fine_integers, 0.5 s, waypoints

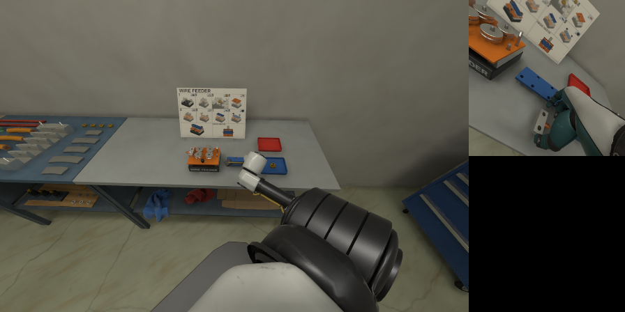R 359 -432 38, 0 0 -100, 71 -70 0, 40, tips 14 9 124, 14 83 125, 6 44 68, -10 42 59, -22 40 53. Base. Head -43 47. Camera 49 -59 675, 50 -46 -73, -68 -74 0
35921,-43202,3799,28975,12062,47,3964,1410,898,12421,1446,8320,12521,645,4404,6757,-990,4239,5894,-2164,4003,5276,0,0,0,-7436,8196

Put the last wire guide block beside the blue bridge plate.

44050,-38764,12420,28978,12077,63,3895,1472,998,12421,1449,8354,12505,645,4392,7301,-985,3951,6393,-2094,3923,5969,-14,7,-2,-7434,8195
